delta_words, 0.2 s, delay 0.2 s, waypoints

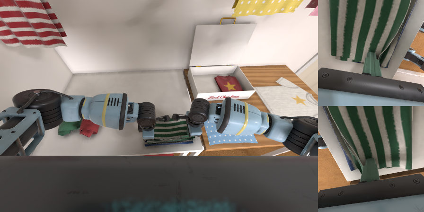R 155 599 256, 1 100 1, -6 -1 100, 0. L -47 600 239, 0 100 1, 6 1 -100, 0. Base. Head 0 55. Camera 737, 0 82 57, 100 0 0

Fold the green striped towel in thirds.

R down 2 near 2 L down 2 near 2 B500500500 E500499
